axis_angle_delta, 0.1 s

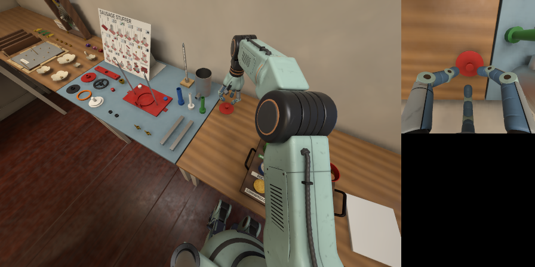R 533 357 93, -2 -1 -100, 50 87 -2, 40, tips 0 -28 147, 24 14 147, -24 14 146. Base. Camera 33 243 613, 42 24 -88, 50 -87 0

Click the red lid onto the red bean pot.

position: 0.2 0.5 -1.7; rotation: 0.76 -0.65 -0.06 0.5; gripper: 4.0; thumb: 0.0 0.0 0.0; index: 0.0 0.0 -0.1; middle: 0.0 0.0 -0.1
base: 0.0 0.0 0.0
